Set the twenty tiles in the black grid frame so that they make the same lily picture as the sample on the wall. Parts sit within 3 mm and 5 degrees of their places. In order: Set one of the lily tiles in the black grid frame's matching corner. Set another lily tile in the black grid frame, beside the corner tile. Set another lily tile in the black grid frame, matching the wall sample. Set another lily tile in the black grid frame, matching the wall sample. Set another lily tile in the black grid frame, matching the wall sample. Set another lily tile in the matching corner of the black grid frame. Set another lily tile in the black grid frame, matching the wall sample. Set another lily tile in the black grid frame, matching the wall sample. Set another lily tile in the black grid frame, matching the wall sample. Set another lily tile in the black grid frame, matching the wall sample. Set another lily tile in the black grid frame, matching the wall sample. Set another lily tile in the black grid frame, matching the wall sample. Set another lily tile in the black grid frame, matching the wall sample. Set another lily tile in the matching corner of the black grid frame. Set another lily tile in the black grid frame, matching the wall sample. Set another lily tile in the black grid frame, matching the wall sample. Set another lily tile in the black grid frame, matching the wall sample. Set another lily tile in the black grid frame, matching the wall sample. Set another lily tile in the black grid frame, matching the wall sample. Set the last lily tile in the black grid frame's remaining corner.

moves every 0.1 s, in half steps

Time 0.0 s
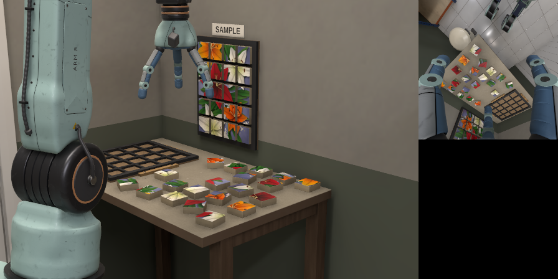C514 R479556575501600500413501550142t500418647i571541647m429541647e439482499

hold
B499502495
B497506481
B494511464
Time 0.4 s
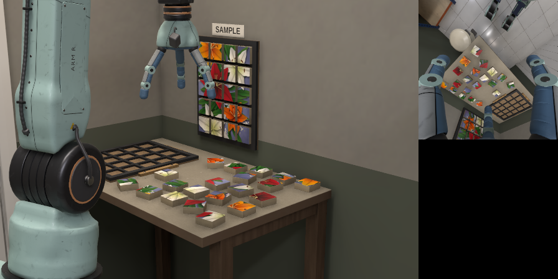C514 R480556574500600500415500553142t500418647i571541647m429541647e437482499

B491517449
B490520440
B490521436
B490520439
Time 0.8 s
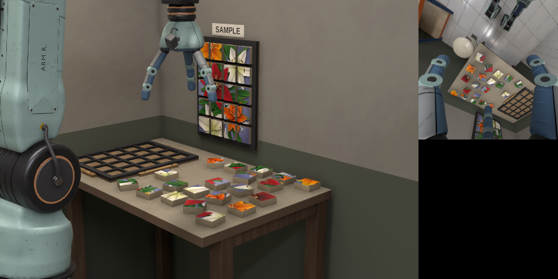C514 R483556566501600500426500568142t500418647i571541647m429541647e428482500

B492517448
B494513460
B496507477
B499502493
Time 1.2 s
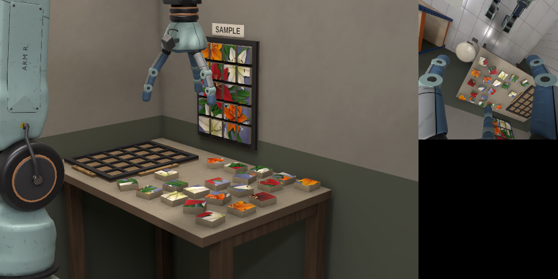C514 R484556562501600500434501575142t500418647i571541647m429541647e422482501

B502503501
B504507501
B505512500
B507516500
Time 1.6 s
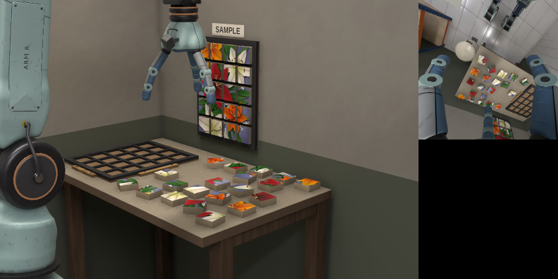C514 R483556566501600500433501575142t500418647i571541647m429541647e421482504

B509520500
B511524500
B512527500
B513530500
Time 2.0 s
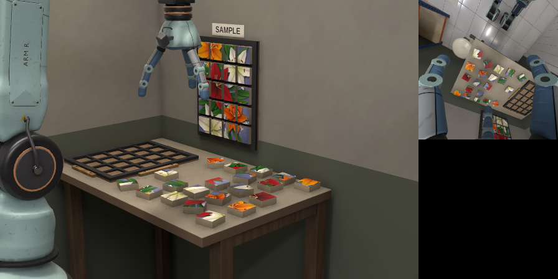C514 R480556577501600500433501575142t500418647i571541647m429541647e418482515

B514532499
B515534499
B516536500
B516537500
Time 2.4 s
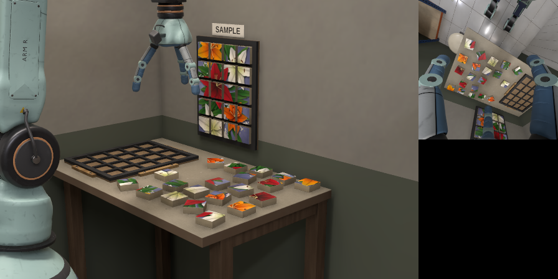C514 R475556593501600500433501575142t500418647i571541647m429541647e413482530

B516537500
B517537500
B517537500
B516536500
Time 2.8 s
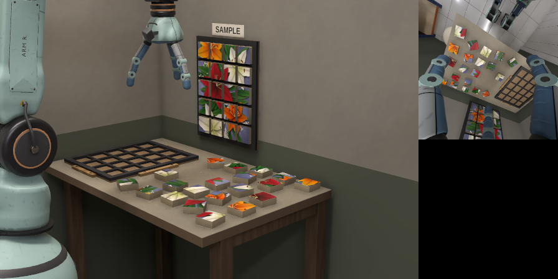C514 R469556610501600500434501575142t500418647i571541647m429541647e408482548

B516536500
B515534500
B514531500
B513529500
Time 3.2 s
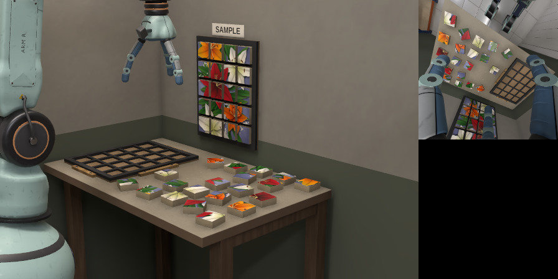C514 R465556625501600500434501575142t500418647i571541647m429541647e403482563

B511526500
B510522500
B509519499
B507516499
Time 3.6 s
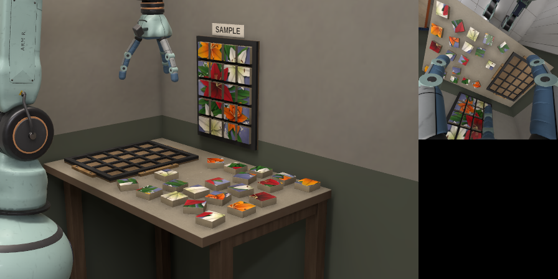C514 R462556635501600500434501575142t500418647i571541647m429541647e399482574

B505512500
B503507501
hold
hold
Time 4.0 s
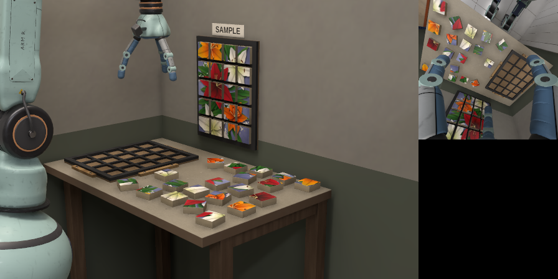C514 R461556638501600500434501575142t500418647i571541647m429541647e398482578

hold
hold
hold
R507504499500504500500t500511500i491495500m509495500
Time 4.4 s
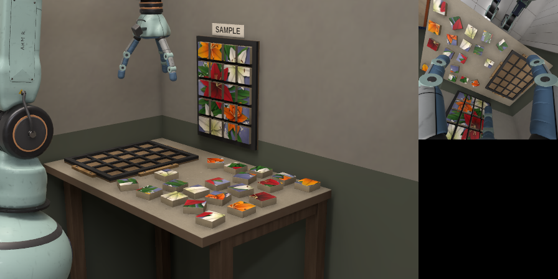C514 R461556638501600500434501575142t500418647i571541647m429541647e398482577

R516508499500510500500t500512500i490494500m510494500
R537522497500522500500t500511500i490495500m510495500
R562536495500534500500t500507499i491495499m509495499
R587550493500546500500t500506500i491495500m509495500
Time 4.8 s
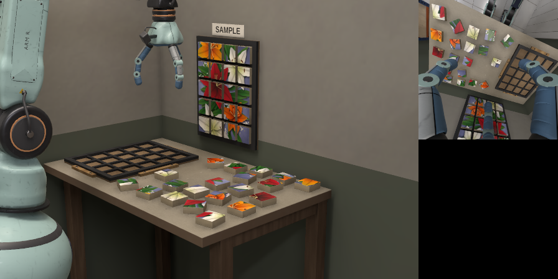C514 R471562637500600500450500587117t500433647i557533647m443533647e403483582

R603560490500554500500t500505500i491494500m509494500
R608564490501554498500t500506500i490494500m510494500
R608564490501552498500t500507500i490494500m510494500
R606564489499550497500t500508500i490494500m510495500
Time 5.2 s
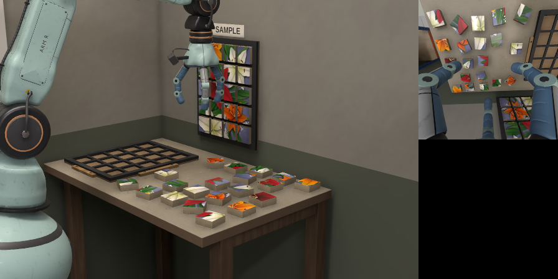C514 R494576635499600500488500599094t500440647i546526647m454526647e419488592

R609564488499550497500t500508500i491495500m509495500
R608564490501548498500t500508500i496498500m504498500
R606564489501546498500t500508500i496498500m504497500
R603566490499544497500t500508500
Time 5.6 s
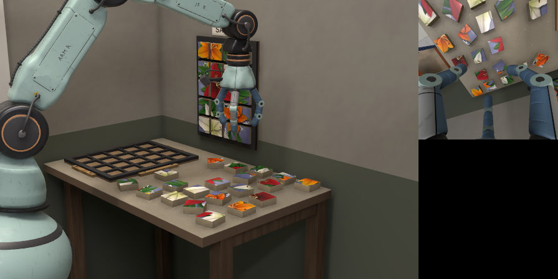C514 R515588633499600500520500598079t500449647i540523647m460523647e439500598

R605568491499544497500t500500499i495497499m504497499
R605568491501542498500t500508499i487492497m513492497
R601566491501538498500t500504499i496498499m504498499
R594564492502534496500t500513499i490494498m511494498
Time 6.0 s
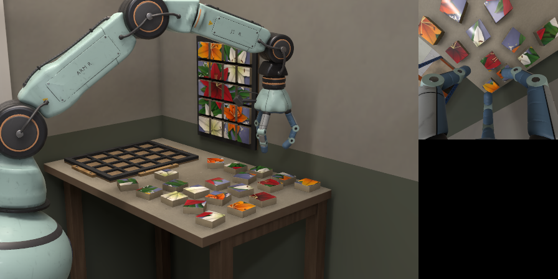C514 R540604630499600500552501585061t500457646i531518645m469518645e459518601

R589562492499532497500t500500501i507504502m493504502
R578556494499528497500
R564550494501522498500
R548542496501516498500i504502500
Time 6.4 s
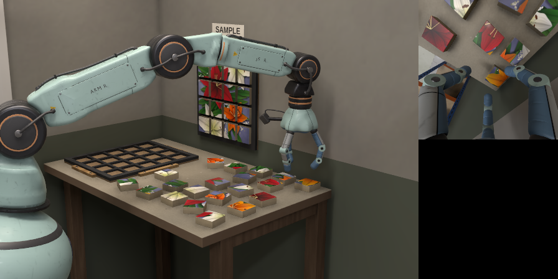C514 R555616629499600500568501573070t500457647i537521647m463521647e473541601

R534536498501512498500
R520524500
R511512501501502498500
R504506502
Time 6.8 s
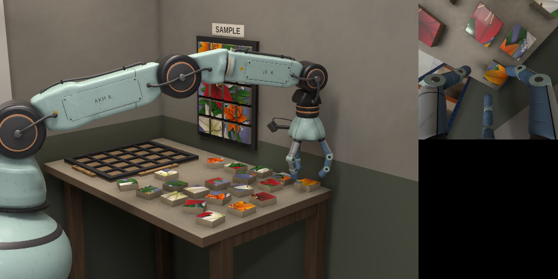C514 R559621629500600500571500570071t500456647i538522647m462521647e477552601

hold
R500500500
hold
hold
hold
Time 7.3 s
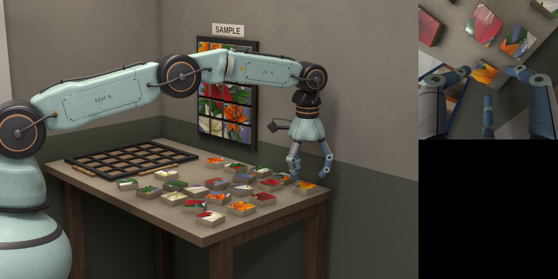C514 R559621629500600500571500571071t500456647i538522647m462521647e477552601

R497500497
R494498493500502500500
R490496484500504500500
R485498475500506500500
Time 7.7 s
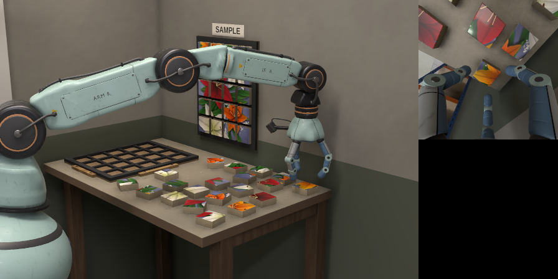C514 R558621627500600500572500570071t500456647i538522647m462521647e476547600

R486500478500506500500
R491502485500504500500
R496502494
hold
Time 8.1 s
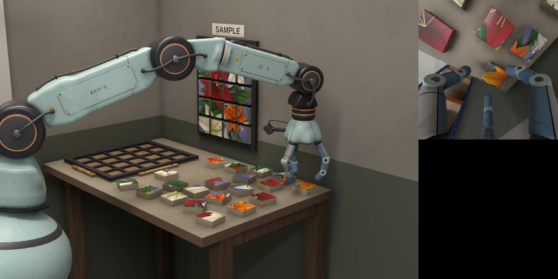C514 R556621623500600500574500567071t500456647i538522647m462521647e474541599

R500500500
hold
hold
R500518500
R501534498498502499500
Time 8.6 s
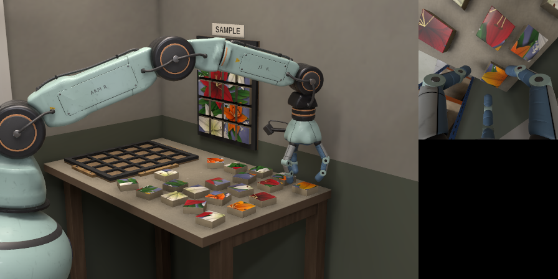C514 R556622623500600500574500567071t500456647i538522647m462521647e474542599

R501536498
R500528500t500506500i495497500m506497500
R500522500t500512500i489494500m511494500
R500512500t500512500
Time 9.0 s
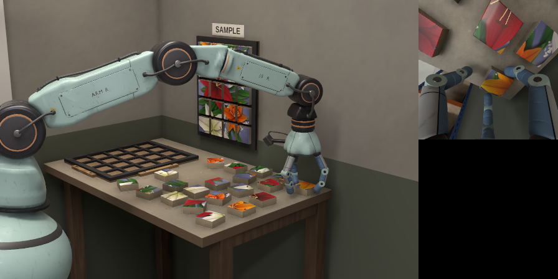C514 R556629623500600499574500567062t500461647i534519647m466519647e475544599

R500506500t500504499i496498499m505497499
Rt500503498i494497498m507497497
Ri493497497m507497497
Ri493497498
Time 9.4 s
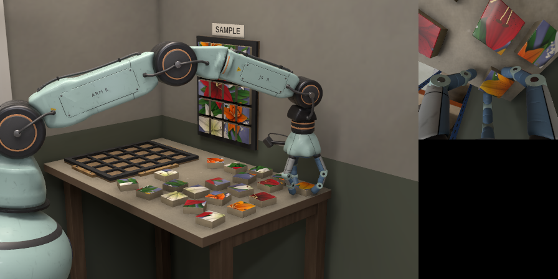C514 R556630623500600500574500567052t500468645i532516646m470516646e475544599

hold
hold
R500492500
R497480501
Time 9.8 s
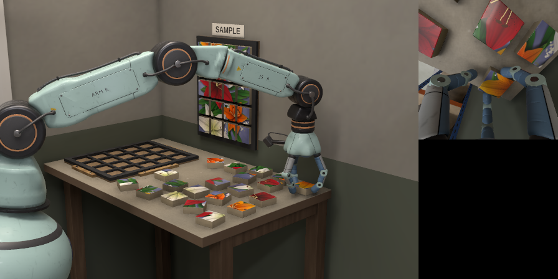C514 R556629623500600500574500567051t500469645i531516646m469515646e475544599

R489460510500504500500
R475446526502512501500
R447454553504526500500
R421468581504538500500
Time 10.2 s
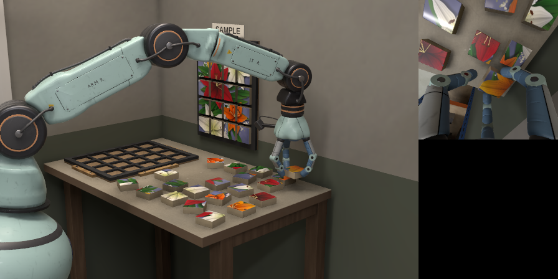C514 R548619632501600502583498555051t500469645i531516646m469515646e470534602

R409478595504542502500
R406484596505544502500
R406488596507544503500
R407490594507542503500
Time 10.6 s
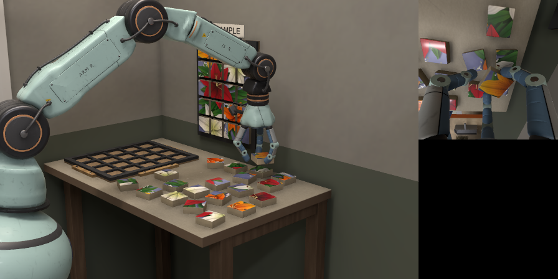C514 R527616653501600505597497526051t500469645i531516646m469515646e457521609

R406492596505540502500
R405492597505538504500
R405494597506538505500
R408496596506538505500
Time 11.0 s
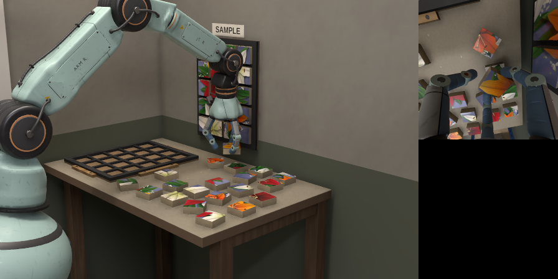C514 R506614674501600509600499496051t500469645i531516646m469515646e447514616

R409496595506536505500
R409496595507534503500
R406498596506534505500
R407500594506534505500
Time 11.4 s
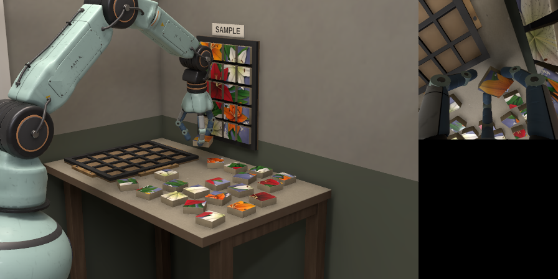C514 R485614695501599513595503470051t500469645i531516646m469515646e438513624

R409502595506534505500
R409502595506534505500
R408504596506534505500
R406504596508534506500
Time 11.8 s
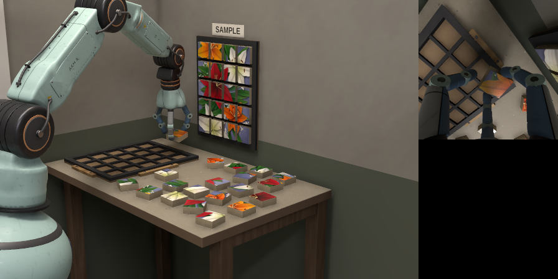C514 R464614716502599517584507447051t500469645i531516646m469515646e430516633

R409506595507534508500
R410510591507534508500
R424516580506528505500
R441518561505522504500
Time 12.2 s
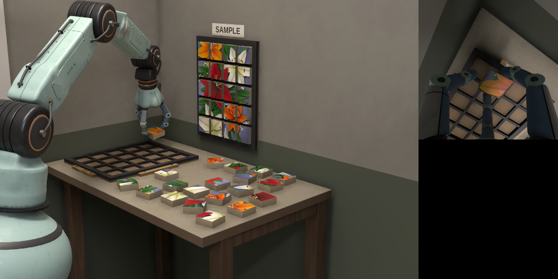C514 R446617735502598521569514429051t500469645i531516646m469515646e422523643

R464516536503514503500
R486510516504506502500
R496504505502502501500
hold
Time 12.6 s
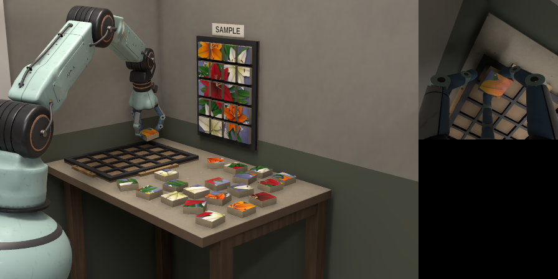C514 R442619738502598522565515426051t500469645i531516646m469515646e420526646

hold
hold
hold
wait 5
R490502502499498497500
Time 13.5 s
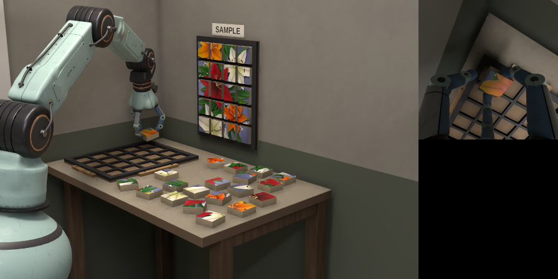C514 R442619738502598522566515426051t500469645i531516646m469515646e420526646

R483504503496498494500
R488512503
R495520502
R500522500
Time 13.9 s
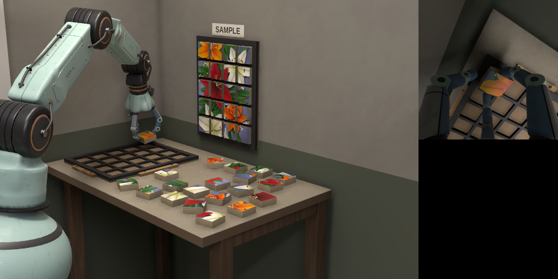C514 R440622739504598520567512426051t500469645i531516646m469515646e419528647

R500520500
R500514500
R501508498
R501506494
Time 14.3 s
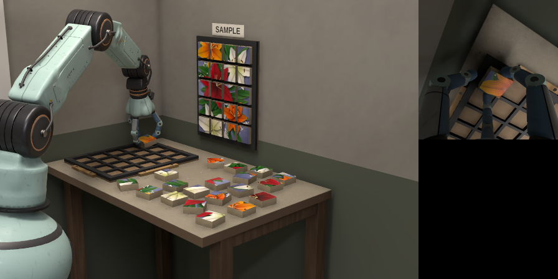C514 R440625738504598520567512426051t500469645i531516646m469515646e419529648

R499506493498500499500
R499508497488500501500
R500510504479500503500
R500508504484500501500t500498501i496501500m503502500
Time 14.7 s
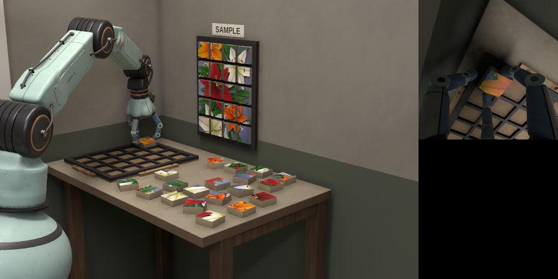C514 R440627738503599512566507426050t500469645i532515646m470514646e419534651

R499502502494500499500t500493501i501504500m498505500
Rt500490502i504506501m494507501
Rt500491501i504506501m494506501
Ri504504500
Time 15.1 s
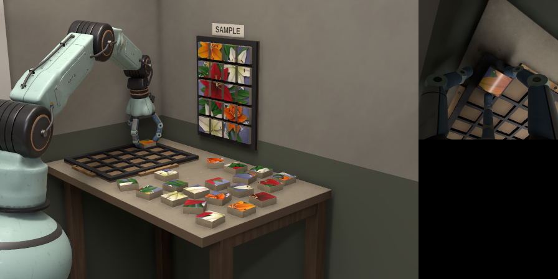C514 R440627738503600509566505425064t500459647i535521647m466519646e419536652

Ri502501500m496503501
hold
Rm496503500
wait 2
Rm500499500
